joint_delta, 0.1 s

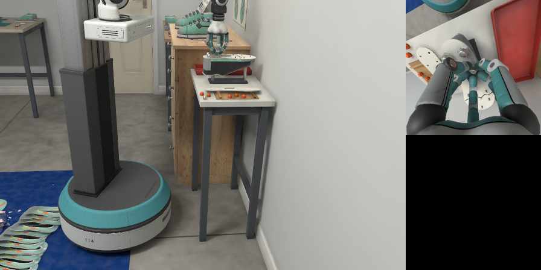R joints -33 30 112 0 37 -4, 480 277 975, 0 0 -100, 81 59 0, 20, tips 0 -18 146, 17 -6 147, 10 15 147, -11 15 147, -17 -6 146. Torso joints 772. Camera 830 -1531 1379, -20 88 -43, 97 23 3

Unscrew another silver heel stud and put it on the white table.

R500501498499502759501t500500501i500500500m500500500r500500500l500500500
